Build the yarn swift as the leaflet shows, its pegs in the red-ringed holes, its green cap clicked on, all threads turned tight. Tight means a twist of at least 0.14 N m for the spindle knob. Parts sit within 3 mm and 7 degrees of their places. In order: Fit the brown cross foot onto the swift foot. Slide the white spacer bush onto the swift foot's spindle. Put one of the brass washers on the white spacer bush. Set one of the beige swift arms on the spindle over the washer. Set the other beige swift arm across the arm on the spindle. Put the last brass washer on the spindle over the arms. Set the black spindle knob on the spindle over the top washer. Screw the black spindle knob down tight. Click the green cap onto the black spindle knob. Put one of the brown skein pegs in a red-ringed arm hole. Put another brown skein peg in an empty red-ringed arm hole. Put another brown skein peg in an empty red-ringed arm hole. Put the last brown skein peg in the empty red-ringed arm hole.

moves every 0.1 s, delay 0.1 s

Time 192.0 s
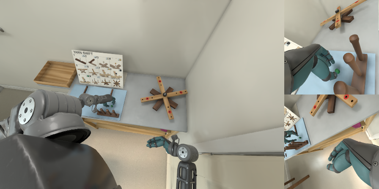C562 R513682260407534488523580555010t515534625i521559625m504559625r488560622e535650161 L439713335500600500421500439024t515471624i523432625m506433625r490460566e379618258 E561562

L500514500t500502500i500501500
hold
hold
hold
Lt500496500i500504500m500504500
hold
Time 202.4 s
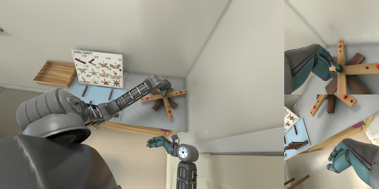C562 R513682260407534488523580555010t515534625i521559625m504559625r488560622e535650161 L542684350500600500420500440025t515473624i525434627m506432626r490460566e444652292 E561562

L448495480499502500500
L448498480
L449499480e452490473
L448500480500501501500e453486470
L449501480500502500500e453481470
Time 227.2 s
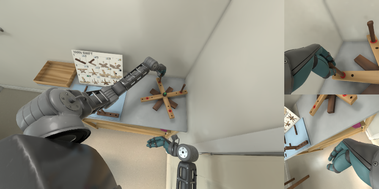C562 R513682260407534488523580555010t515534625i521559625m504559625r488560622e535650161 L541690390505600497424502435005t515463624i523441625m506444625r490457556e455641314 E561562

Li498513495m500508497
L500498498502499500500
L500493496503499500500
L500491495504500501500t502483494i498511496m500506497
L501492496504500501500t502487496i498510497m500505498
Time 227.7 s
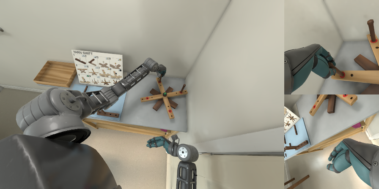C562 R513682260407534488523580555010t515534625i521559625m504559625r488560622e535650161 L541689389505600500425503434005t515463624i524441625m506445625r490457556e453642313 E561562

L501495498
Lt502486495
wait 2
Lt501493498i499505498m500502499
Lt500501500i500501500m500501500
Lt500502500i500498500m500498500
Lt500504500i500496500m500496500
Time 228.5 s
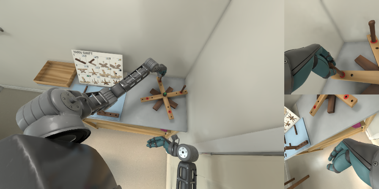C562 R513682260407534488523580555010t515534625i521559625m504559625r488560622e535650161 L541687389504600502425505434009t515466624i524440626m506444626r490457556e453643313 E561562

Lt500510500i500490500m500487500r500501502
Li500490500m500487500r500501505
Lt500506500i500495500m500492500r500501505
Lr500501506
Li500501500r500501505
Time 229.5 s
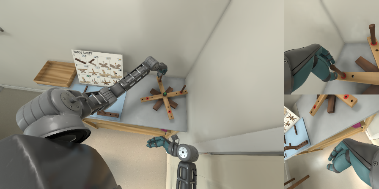C562 R513682260407534488523580555010t515534625i521559625m504559625r488560622e535650161 L541679388504600503425505434029t515475624i524431626m507432626r490460566e452642314 E561562

L485461491500501500500
L469477480500502500500
L456493472499502501500e459510481
L452499469499502501500e456510475
L453500470499502501500
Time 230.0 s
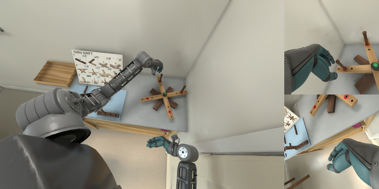C562 R513682260407534488522580555010t515534625i521559625m504559625r488560622e535650161 L527668380504600503423505436029t515475624i524431626m507432626r490460566e440644311 E561562

L453501470499502500500
L452501471499502500500
L452501470499502501500
L453500470499502501500
L453500471
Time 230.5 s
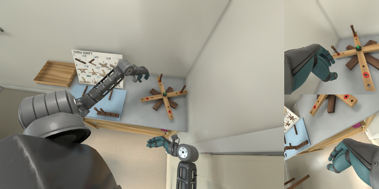C562 R513682260407534488522580555010t515534625i521559625m504559625r488560622e535650161 L499668362503600502421504439029t515475624i524431626m507432626r490460566e412644291 E561562

L453500471499502501500e465490459
L453500471499502501500
L453501470
L453501470499501501500
L453502471499502501500e466467457
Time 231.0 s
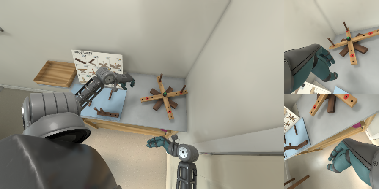C562 R513682260407534488522580555010t515534625i521559625m504559625r488560622e535650161 L474668346502600501419502441029t515475624i524431626m507432626r490460566e393635267 E561562

L453504471499502500500
L453508471499502500500
L454512471
L456516472500502501500
L457521473e496468461
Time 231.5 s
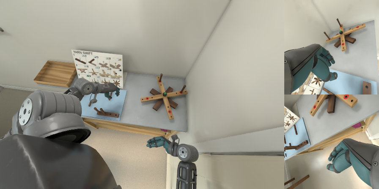C562 R513682260407534488522580555010t515534625i521559625m504559625r488560622e535650161 L452672332501600501417502444029t515475624i524431626m507432626r490460566e383619247 E561562

L458524474499501501500e508481461
L459525474499501501500e519493461
L465522477499502500500e520498468
L473517483e515499479
L483511490e509500489
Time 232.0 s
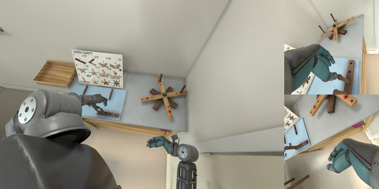C562 R513682260407534488523580555010t515534625i521559625m504559625r488560622e535650161 L431684319501600500416501446029t515475624i524431626m507432626r490460566e388610227 E561562

L492505496
L498501499500500501500
hold
hold
L500511500t500497500i500502500m500502500e497501505
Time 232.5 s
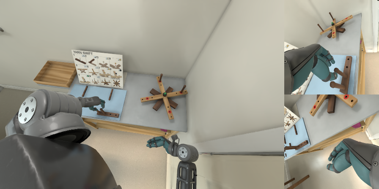C562 R513682260407534488523580555010t515534625i521559625m504559625r488560622e535650161 L428686317500600500416500446029t515475624i524431626m507432626r490460566e390610224 E561562

L500522501t500492499i499505499m500504499r500500499e493502510
L500526500500501500500t500497499i500502499m500502499r500500501e492502512
L500523500t500501500i500499500m500499500r500500501e493502511
L500515500i500498501e496501506
hold
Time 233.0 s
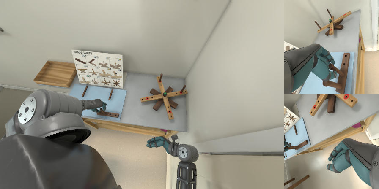C562 R513682260407534488523580555010t515534625i521559625m504559625r488560622e535650161 L428696318500600500415500447024t515472624i523433625m507433625r490460566e387611229 E561562

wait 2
L500500500500499500500t500496501i500506500m500505500
hold
Lt500495500i500507500m500505500
Lt500494500i500506500m500505500
Lt500494500i500506500m500505500
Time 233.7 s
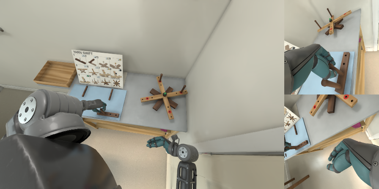C562 R513682260407534488523580555010t515534625i521559625m504559625r488560622e535650161 L428697318500600500416500446016t515469625i523439626m507438625r490460566e387611229 E561562

Lt500495500i500507500m500505500
Lt500498499i500503499m500501499
Lt501492497i499504498m499503498r500500499
Lt501486495i499505497m499505497r500500497
Lt502484494i499507497m499506497
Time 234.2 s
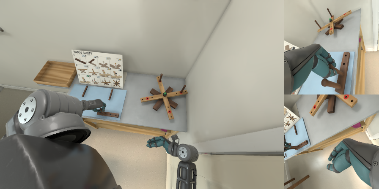C562 R513682260407534488523580555010t515534625i521559625m504559625r488560622e535650161 L428697318500600500416500446008t515465624i524444626m506441625r490460566e387611228 E561562

L500493500t501486495m500507497r500500497e501499497
L500485500r500500497e503498494
L500483500r500500497e504498493
L500485500500501500500r500500497e504499494
L500491500
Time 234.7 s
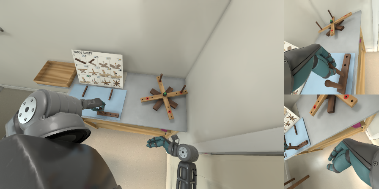C562 R513682260407534488523580555010t515534625i521559625m504559625r488560622e535650161 L428691318500600500416500447005t515463624i525445625m506441625r490460561e388610226 E561562

Lr500499497
hold
hold
L513498501500501500500i498507498m500508497r500499498
L527496501500503500500e496502507
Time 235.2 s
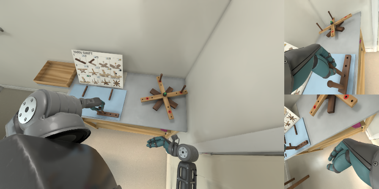C562 R513682260407534488523580555010t515534625i521559625m504559625r488560622e535650161 L428690317500600500415500447005t515463624i525445625m506441625r490459557e389610226 E561562

L541494500500505500500e490501515
L548492499500505500500e486501522
L554492500501506499500e486507528
L556492500501506499500e491514531
L555492499500506499500
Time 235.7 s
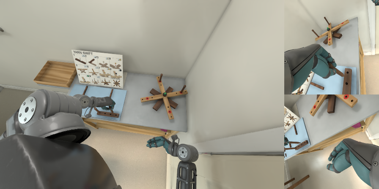C562 R513682260407534488523580555010t515534625i521559625m504559625r488560622e535650161 L452686318500600501411501455005t515463624i524445626m507441625r490458556e383614238 E561562

L555491499500506499500
L556492500500507499500
L555492500501507500500e511530540
L554492500501507500500e506523553
L554492500500506500500e515526550
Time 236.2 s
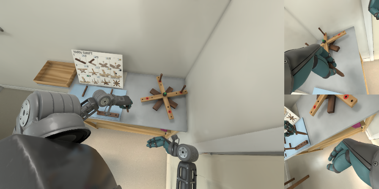C562 R513682260407534488523580555010t515534625i521559625m504559625r488560622e535650161 L482682317501600501406501466005t515463624i524445626m507441625r490458556e389630257 E561562

L555493500500506499500
L556493499500506499500
L555493499500506499500
L554494500500506499500
L555494500501507500500
